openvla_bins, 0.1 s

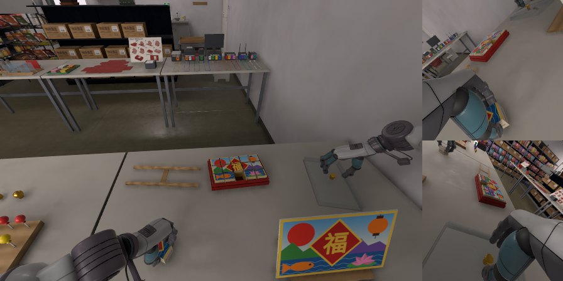R 548 138 774, 0 78 63, -91 -26 32, 52, tips 21 22 153, 30 94 155, 6 94 155. L -155 351 570, 1 77 63, -44 57 -69, 41, tips 21 -26 153, 30 -87 155, 6 -88 154. Base. Camera 679, 0 -77 -63

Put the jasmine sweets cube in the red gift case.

128 128 128 128 128 128 112 128 128 128 128 128 128 128 128 128 129 120 122 128 128 128 54 128 128 128 128 128 128 128 128 128 128 128 128
